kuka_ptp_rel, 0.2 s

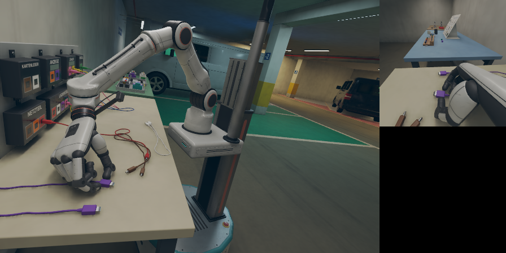R joints -18 38 91 -101 -60 130, 582 384 849, -42 32 -85, 60 80 0, 11, tips 24 44 154, 25 91 157, 9 62 105, -14 56 93, -31 56 83. Torso joints 448. Base. Camera 652 869 1210, -50 -81 -31, -86 47 18

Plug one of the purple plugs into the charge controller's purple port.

PTP_REL {A1 0.00, A2 0.32, A3 -0.01, A4 0.16, A5 0.16, A6 -0.39}
GRIP(5.3)
SET_thumb({thumb_x 0.1, thumb_y 4.9, thumb_z 0.0})
SET_index({index_x 0.1, index_y -3.9, index_z 0.1})
SET_ring({ring_x 0.0, ring_y -0.1, ring_z 1.0})
